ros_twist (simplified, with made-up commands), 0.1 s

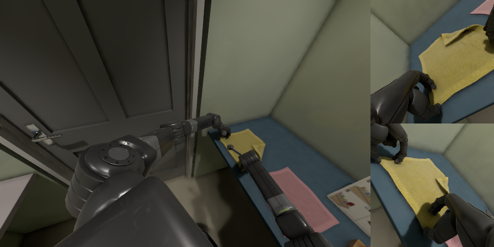R 548 104 17, 0 0 -100, 100 0 0, 35, tips 15 21 124, 23 71 126, 6 72 125, -10 40 66, -21 39 59. L 632 313 16, 1 0 -100, -93 37 -1, 35, tips 15 -21 124, 24 -71 125, 6 -71 125, -10 -41 66, -21 -39 59. Base. Head 48 43. Camera 46 63 689, 49 55 -68, 74 -67 0

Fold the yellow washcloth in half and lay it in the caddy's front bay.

right_twist: {linear: {x: 0.000, y: 0.000, z: 0.000}, angular: {x: 0.00, y: 0.00, z: 0.00}}
right_gripper: {position: 0.018}
right_thumb: {thumb_x: 0.000, thumb_y: 0.000, thumb_z: 0.000}
right_index: {index_x: 0.000, index_y: 0.000, index_z: 0.000}
right_middle: {middle_x: 0.000, middle_y: 0.000, middle_z: 0.000}
right_ring: {ring_x: 0.000, ring_y: 0.000, ring_z: 0.000}
right_little: {little_x: 0.000, little_y: 0.000, little_z: 0.000}
left_twist: {linear: {x: 0.000, y: 0.000, z: 0.000}, angular: {x: 0.00, y: 0.00, z: 0.00}}
left_gripper: {position: 0.015}
left_thumb: {thumb_x: 0.000, thumb_y: 0.000, thumb_z: 0.000}
left_index: {index_x: 0.000, index_y: 0.000, index_z: 0.000}
left_middle: {middle_x: 0.000, middle_y: 0.013, middle_z: 0.002}
left_ring: {ring_x: 0.000, ring_y: 0.000, ring_z: 0.000}
left_little: {little_x: 0.000, little_y: 0.000, little_z: 0.000}
cmd_vel: {linear: {x: 0.000, y: 0.000}, angular: {z: 0.00}}
head: {pan: 0.00, tilt: 0.00}
